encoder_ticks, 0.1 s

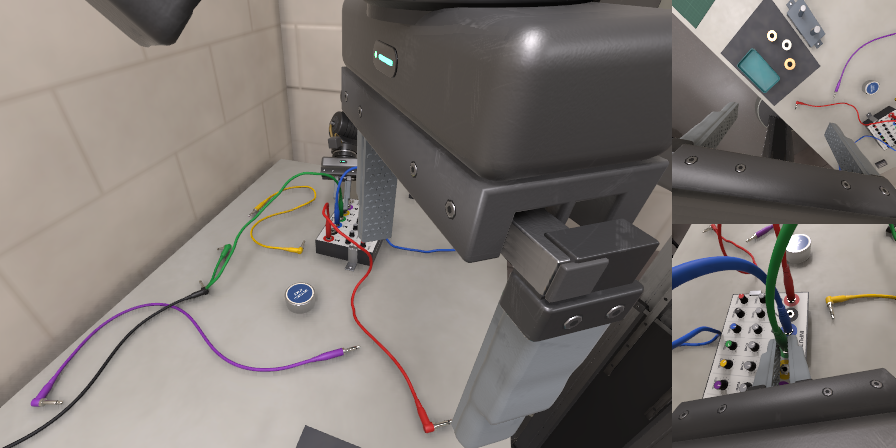R joints 51 80 -112 81 -5 44 33, 332 -514 878, 25 69 -68, 94 -34 0, 12. L joints 143 2 -136 114 -32 34 -163, 449 85 1229, 0 0 -100, 0 -100 0, 110. Torso joints 873. Base. Camera 513 190 1358, -19 -78 -59, -97 24 -2
2628,2961,771,2970,1991,2551,2427,12,3675,2075,499,3348,1683,2435,197,110,873,0,0,2048

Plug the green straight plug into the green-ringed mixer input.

2616,2945,770,2955,2000,2545,2432,0,3675,2073,499,3344,1683,2438,196,110,872,0,0,2048
